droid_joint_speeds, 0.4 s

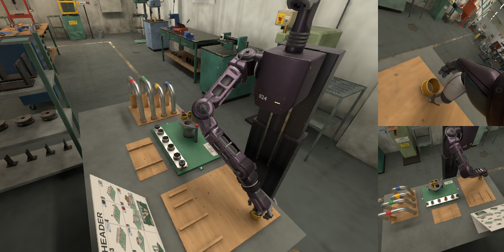R joints 65 3 -116 86 62 -26 3, 335 172 57, 0 0 -100, -6 100 0, 54, tips 12 6 105, 20 73 105, 6 72 105, -8 33 55, -18 33 50. Torso joints 761. Base. Camera 785 266 741, -53 -60 -60, -76 65 1

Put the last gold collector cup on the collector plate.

[-0.10, -0.05, -0.06, -0.19, 0.06, 0.10, -0.13, 0.48, 0.000, 0.013, 0.000, 0.000, -0.022, 0.000, 0.000, -0.022, 0.000, 0.000, 0.000, 0.000, 0.000, 0.000, 0.000, 0.000, 0.000, 0.000, 0.000]
